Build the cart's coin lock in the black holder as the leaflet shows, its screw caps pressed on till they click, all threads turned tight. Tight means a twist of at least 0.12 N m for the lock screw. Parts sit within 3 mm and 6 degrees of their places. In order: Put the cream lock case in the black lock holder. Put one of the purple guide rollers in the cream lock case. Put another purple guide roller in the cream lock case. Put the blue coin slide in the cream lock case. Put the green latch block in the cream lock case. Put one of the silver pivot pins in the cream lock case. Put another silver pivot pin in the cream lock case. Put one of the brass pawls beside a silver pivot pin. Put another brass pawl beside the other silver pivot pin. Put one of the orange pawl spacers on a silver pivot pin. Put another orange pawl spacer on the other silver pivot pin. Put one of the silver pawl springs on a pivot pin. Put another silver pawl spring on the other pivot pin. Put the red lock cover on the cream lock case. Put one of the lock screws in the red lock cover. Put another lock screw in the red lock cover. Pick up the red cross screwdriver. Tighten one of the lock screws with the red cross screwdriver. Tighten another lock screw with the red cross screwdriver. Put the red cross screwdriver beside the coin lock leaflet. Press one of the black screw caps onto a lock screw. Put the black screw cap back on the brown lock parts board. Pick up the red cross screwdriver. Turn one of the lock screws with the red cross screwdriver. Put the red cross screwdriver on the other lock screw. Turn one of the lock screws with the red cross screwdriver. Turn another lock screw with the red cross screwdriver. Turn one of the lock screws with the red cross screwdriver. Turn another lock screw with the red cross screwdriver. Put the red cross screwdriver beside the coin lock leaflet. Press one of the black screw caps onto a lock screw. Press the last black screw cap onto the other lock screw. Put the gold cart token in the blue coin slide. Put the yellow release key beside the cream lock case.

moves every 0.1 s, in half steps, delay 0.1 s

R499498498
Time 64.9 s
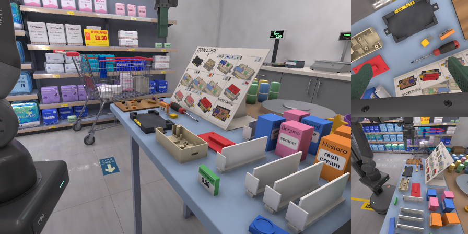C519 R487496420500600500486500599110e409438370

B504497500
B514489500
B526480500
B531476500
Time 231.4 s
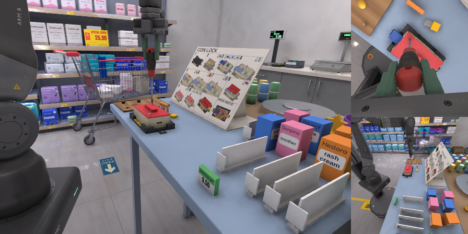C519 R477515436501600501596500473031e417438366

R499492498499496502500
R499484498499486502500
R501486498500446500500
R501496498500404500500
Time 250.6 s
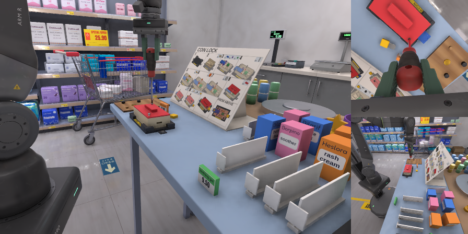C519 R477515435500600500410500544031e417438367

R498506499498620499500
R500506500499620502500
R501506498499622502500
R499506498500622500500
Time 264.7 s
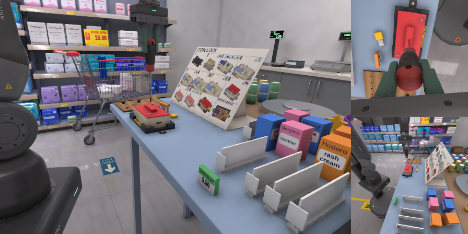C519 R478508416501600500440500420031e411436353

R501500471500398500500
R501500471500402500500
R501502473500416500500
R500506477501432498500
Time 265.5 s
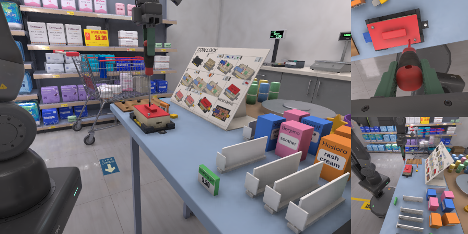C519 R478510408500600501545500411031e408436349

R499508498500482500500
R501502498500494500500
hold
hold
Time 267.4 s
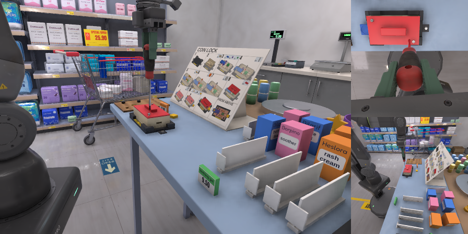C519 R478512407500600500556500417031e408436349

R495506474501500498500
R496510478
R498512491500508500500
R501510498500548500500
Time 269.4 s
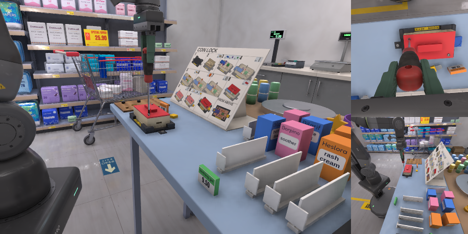C519 R478514404499600500472500596031e407436348

R498506499499620502500
R500506500499622502500
R501506498499622502500
R501506498499622502500
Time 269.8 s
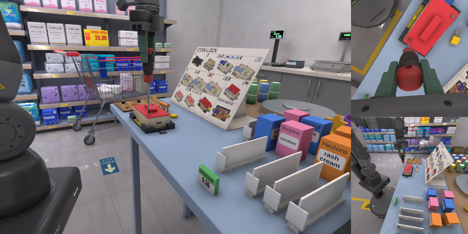C519 R478514404500600501556499583031e407436348

R501506498499622502500
R500506500499622502500
R498506499500622500500
R498506499500622500500
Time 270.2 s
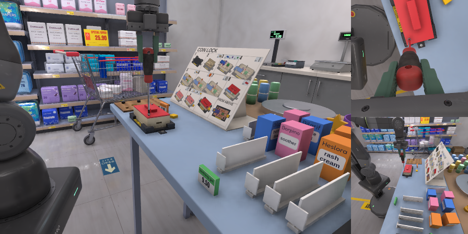C519 R478514404501600501600499509031e406436347

R501506498500614500500
R501506498499572502500
R500506500499528502500
hold
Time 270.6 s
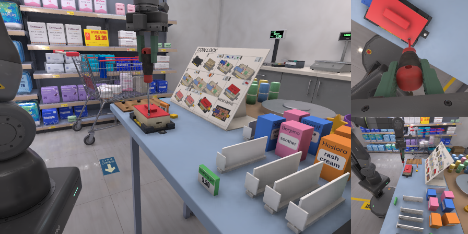C519 R478514404501600501590500456031e406436347

hold
R499494498500498500500
R499486498500486500500
R498488499500446500500
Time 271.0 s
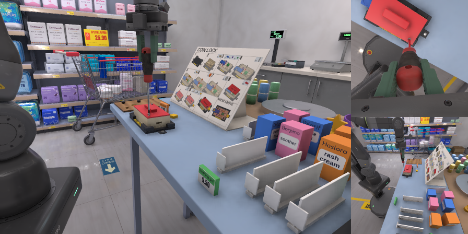C519 R478513404501600501591499460031e406436347

R500496500500404500500
R500502500500384500500
R499500498499380502500
R499500498500380500500
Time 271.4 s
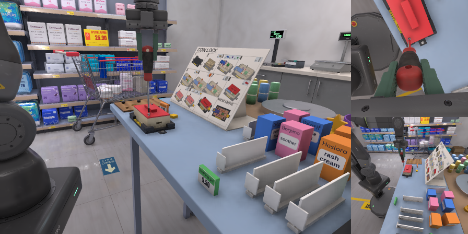C519 R477513404500600501593500535031e406436347

R501500498500380500500
R499500498500378500500
R499500498500378500500
R501498498500378500500
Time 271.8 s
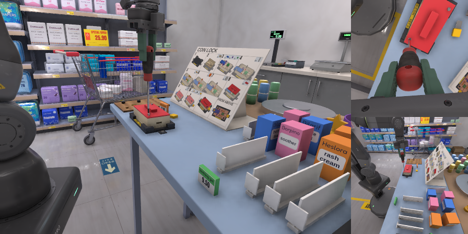C519 R477513403499600501531500595031e406436347

R501498498500380500500
R500500500500380500500
R501500498500378500500
R501500498500378500500
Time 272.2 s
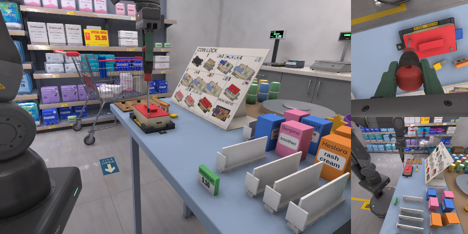C519 R477513403499600500446500584031e407436348

R501500498500378500500
R500500500500378500500
R500500500500380500500
R501500498501380498500
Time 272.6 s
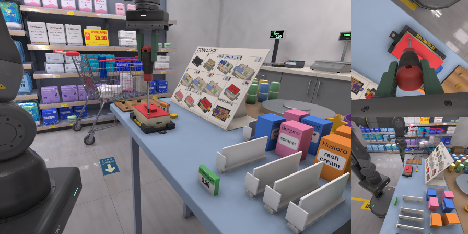C519 R478513403499600499401499510031e407436348

R501500498501378498500
R501498498500378500500
R500498500500380500500
R500500500500380500500
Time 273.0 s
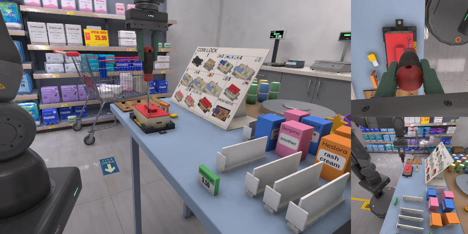C519 R478513403501600499430500429031e407436347

R500502500500388500500
R501506498
R501510498500502500500
R499508498500560500500
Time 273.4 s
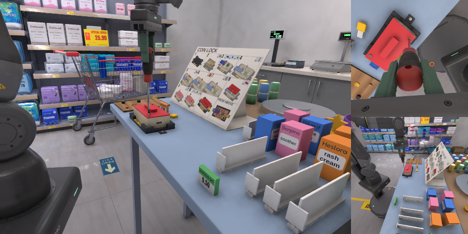C519 R478514403501600499467500406031e407436347

R498506499500598500500
R498506499500616500500
R501506498499622502500
R501506498499622502500
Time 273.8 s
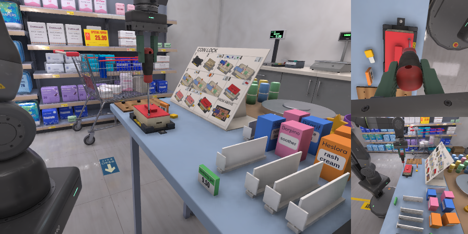C519 R478514403501600499410500456031e407436348

R498506499500622500500
R498506499500622500500
R498506499499622502500
R500506500499622502500
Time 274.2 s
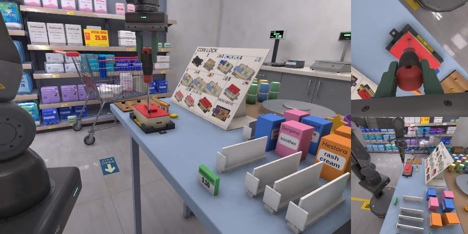C519 R477514403500600499409500541031e407436348

R498506499499620502500
R499506498499620502500
R499506498499622502500
R500506500499622502500
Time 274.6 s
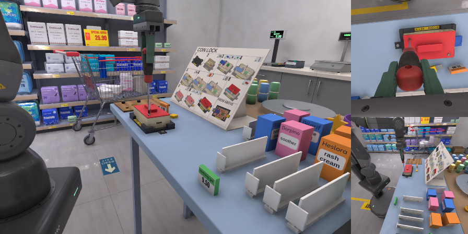C519 R477514403499600500473499596031e407436348

R500506500499622502500
R500506500499622502500
R498506499499622502500
R498506499500622500500
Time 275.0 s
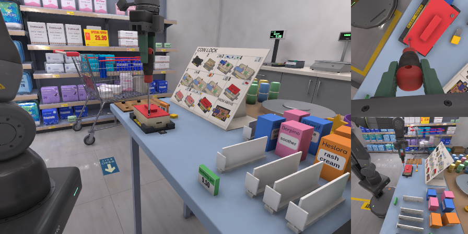C519 R478514404500600501557499582031e407436348

R498506499500622500500
R501506498499622502500
R501506498501622502500
R501506498499622502500
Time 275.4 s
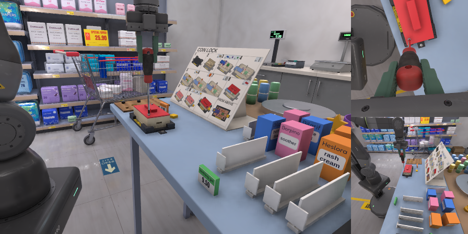C519 R478514404501600501600499508031e406436347

R500506500499614502500
R500506500499572502500
R498506499500528500500
hold
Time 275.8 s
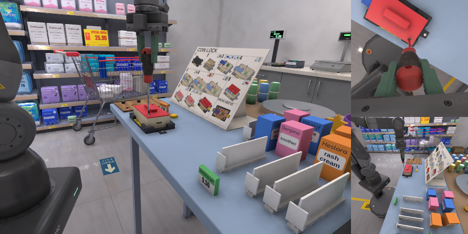C519 R478514404501600501590499456031e406436347

hold
R500496500499498502500
R500486500499488502500
R498488499500448500500
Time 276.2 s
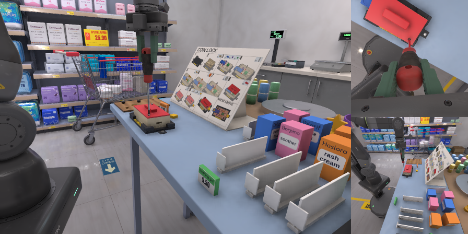C519 R478513404501600501591500459031e406436347

R499496498500404500500
R499502498500384500500
R500500500500380500500
R500500500500378500500
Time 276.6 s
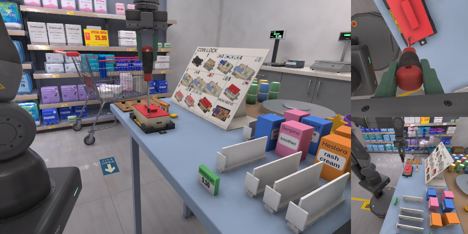C519 R477513404500600501594499535031e406436347

R499500498499378502500
R499500498499380502500
R501500498500380500500
R501500498500378500500
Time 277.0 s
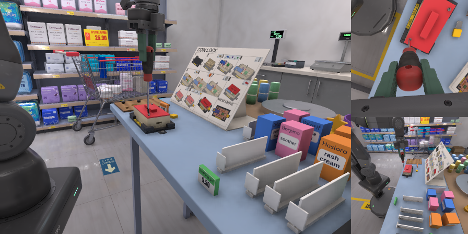C519 R477513404499600500532500595031e407436348

R499500498500378500500
R501498498500378500500
R501498498500378500500
R501500498500380500500
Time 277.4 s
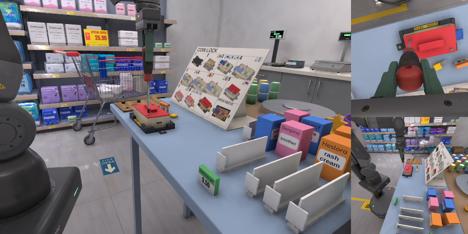C519 R477513403499600499445500584031e407436348

R501500498500380500500
R501500498500378500500
R500500500500378500500
R500500500500378500500
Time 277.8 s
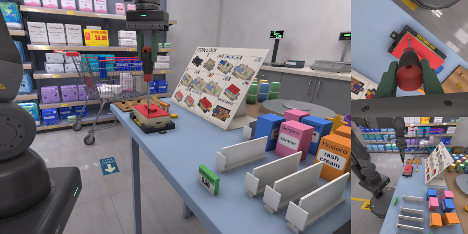C519 R478514403500600499401500510031e407436348

R501500498500380500500
R501500498500380500500
R500498500500378500500
R500498500500378500500
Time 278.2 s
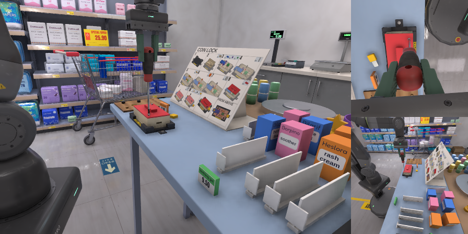C519 R478514403501600499430499429031e407436348

R500500500500388500500
R501506498
R501510498502502501500
R499508498500560500500
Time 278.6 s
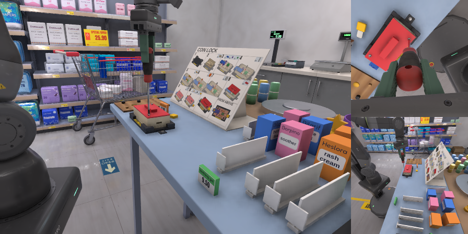C519 R478514403501600499467500405031e407436348

R498506499500600500500
R498506499500618500500
R501506498500620500500
R501506498500620500500
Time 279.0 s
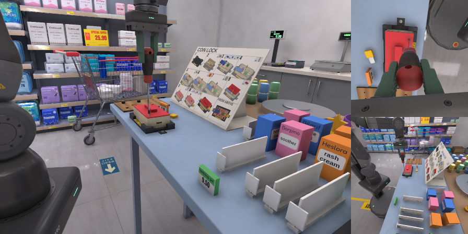C519 R478515403501600499410500456031e407436348

R501506498499622502500
R500506500499622502500
R498506499500622500500
R498506499500622500500
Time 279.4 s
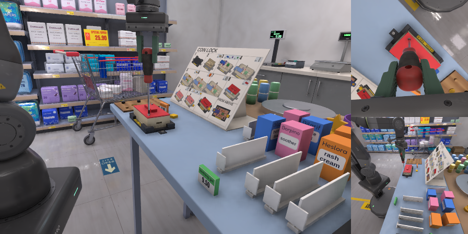C519 R478515403500600499409500541031e407436348

R498506499500622500500
R500506500499622502500
R500506500499622502500
R500506500499622502500
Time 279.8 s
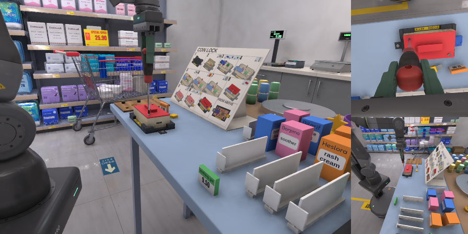C519 R477515404499600500473500596031e407436348

R498506499500622500500
R499508498500622500500
R501508498499622502500
R500508500499622502500
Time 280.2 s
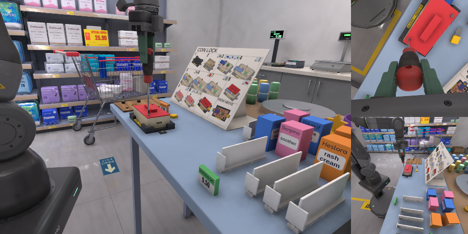C519 R477515404500600501557499582031e407436347

R500508500499620502500
R501508498499620502500
R501508498499622502500
R500508500500622500500
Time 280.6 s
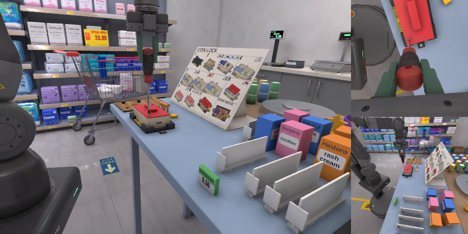C519 R478515404500600501600499508031e407436347

R498508499500614500500
R501508498500574500500
hold
R500508500499506502500
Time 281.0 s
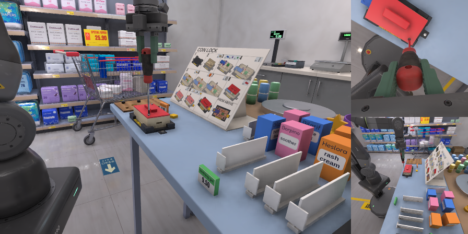C519 R478515404501600501590499456031e406436347

hold
R498506499
R498496499500498500500
R498488499500488500500
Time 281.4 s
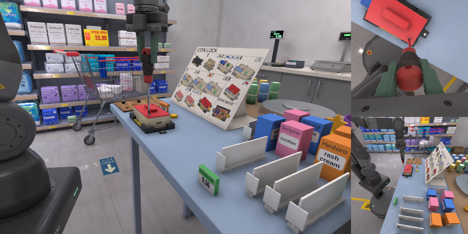C519 R478515404501600501590499457031e406436347

R500488500499448502500
R500496500499404502500
R501502498500384500500
R499500498502380501500
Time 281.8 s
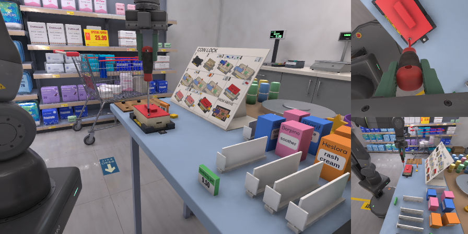C519 R478513404500600501599500514031e406436347

R499500498502378501500
R499500498500378500500
R499500498500380500500
R498498499500380500500
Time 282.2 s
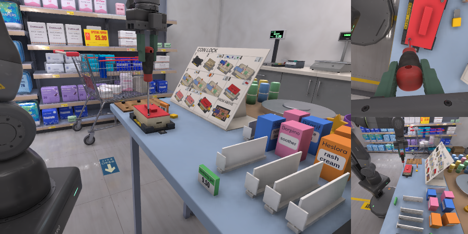C519 R477514404499600501552500586031e407436347

R501500498500378500500
R501500498500378500500
R501500498500380500500
R501500498500380500500
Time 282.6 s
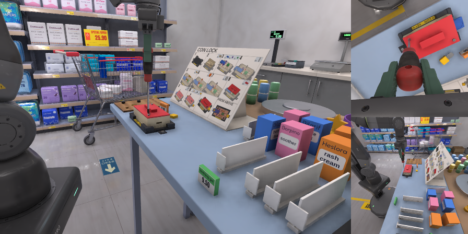C519 R477514404498600500466500594031e407436348

R501500498501378498500
R501500498501378498500
R499498498500378500500
R501500498500378500500
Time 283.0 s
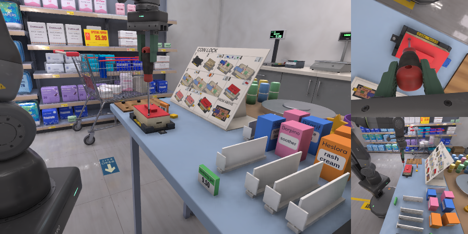C519 R477514403499600499405500532031e407436348

R501500498500378500500
R501500498500380500500
R500498500500380500500
R500500500500378500500
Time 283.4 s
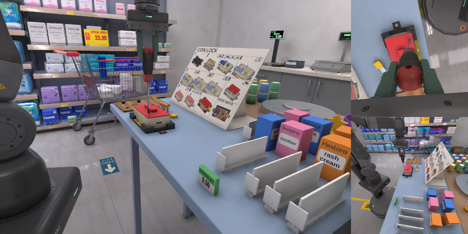C519 R478514403500600499416499446031e407436348

R500500500501378498500
R500500500501390498500
R500504500500440500500
R501510498500500500500
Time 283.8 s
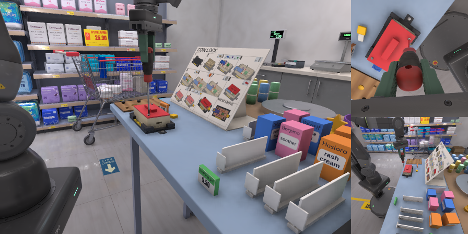C519 R478514404501600499471500404031e407436347

R501510498500560500500
R499506498500600500500
R501506498500618500500
R501508498500620500500
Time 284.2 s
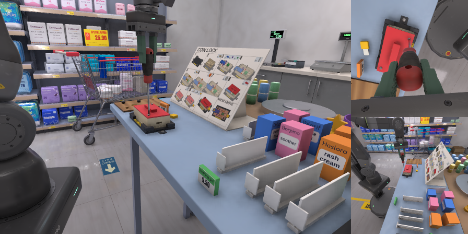C519 R478515403501600499422500437031e407436348

R501508498499622502500
R500508500499622502500
R498508499500622500500
R498508499500622500500
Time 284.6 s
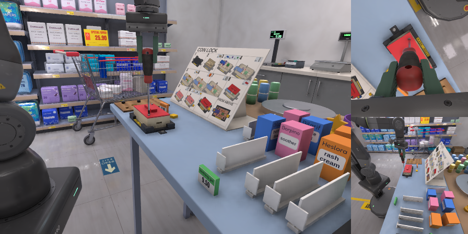C519 R478515403500600499402500520031e407436348

R499508498499622502500
R500508500499622502500
R498508499499622502500
R498508499499620502500
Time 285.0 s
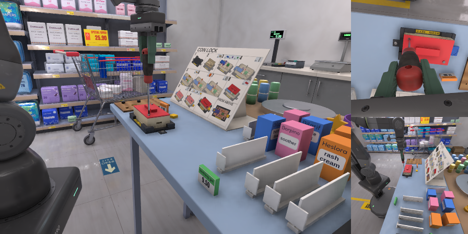C519 R477515403499600500453500588031e407436348

R500508500499620502500
R500508500499622502500
R500508500499622502500
R498508499499622502500
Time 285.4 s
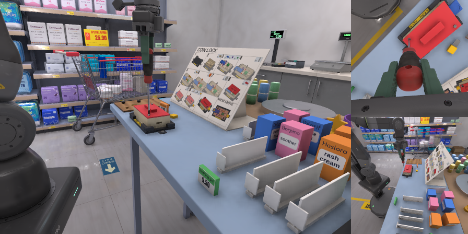C519 R477515404500600501538499593031e407436348

R500508500499622502500
R500508500499622502500
R501508498499622502500
R499508498502622501500
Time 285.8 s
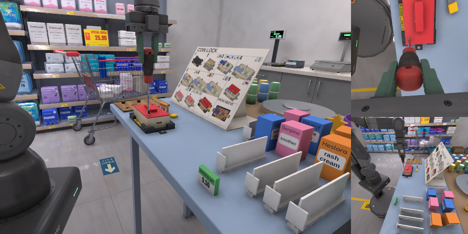C519 R478515404500600501595499530031e407436347

R499508498502622501500
R500508500499614502500
R502508501499572502500
R500508500499528502500
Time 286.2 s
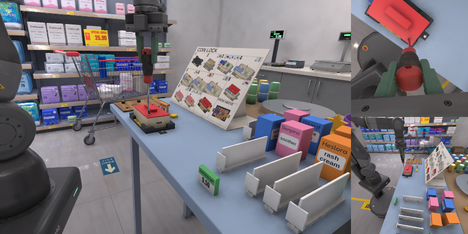C519 R478515404501600501591499458031e406436347

hold
hold
R498498499500500500500
R498488499500488500500
R498488499499446502500
